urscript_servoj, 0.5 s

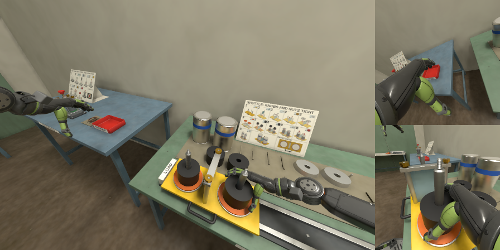R joints 27 79 -54 115 136 -26 -32, 376 -201 113, -14 65 -74, 87 44 22, 96, tips 15 -24 117, 21 116 117, 3 117 119, -12 118 115, -28 114 95. L joints 77 78 -52 97 81 -65 19, 528 424 350, 24 -11 -97, -97 1 -24, 96, tips 15 23 117, 21 -117 118, 4 -118 118, -12 -118 115, -28 -115 94. Torso joints 400. Base. Head 0 34. Camera 109 1 621, 83 0 -56, 0 -100 0
servoj([0.4677, 1.3803, -0.9387, 2.0019, 2.3665, -0.4490, -0.5564]) # right
rq_move(0) # right
set_thumb([0.015, -0.024, 0.117]) # right
set_index([0.021, 0.116, 0.117]) # right
set_middle([0.003, 0.117, 0.119]) # right
set_ring([-0.012, 0.118, 0.115]) # right
set_little([-0.028, 0.114, 0.095]) # right
servoj([1.3422, 1.3553, -0.8996, 1.6901, 1.4106, -1.1416, 0.3273]) # left
rq_move(0) # left
set_thumb([0.015, 0.023, 0.117]) # left
set_index([0.021, -0.117, 0.118]) # left
set_middle([0.004, -0.118, 0.118]) # left
set_ring([-0.012, -0.118, 0.115]) # left
set_little([-0.028, -0.115, 0.094]) # left
set_torso([0.400])
set_base([0.000, 0.000, 0.0000])
set_head([0.0012, 0.5999])

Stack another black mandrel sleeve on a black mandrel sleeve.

servoj([0.4673, 1.3813, -0.9387, 2.0031, 2.3674, -0.4480, -0.5575]) # right
servoj([1.4352, 1.1481, -0.8646, 1.4483, 1.7208, -1.5324, -0.1284]) # left
set_index([0.021, -0.118, 0.117]) # left
set_ring([-0.013, -0.118, 0.115]) # left
set_base([0.000, 0.000, 0.0005])
set_head([0.0029, 0.6003])
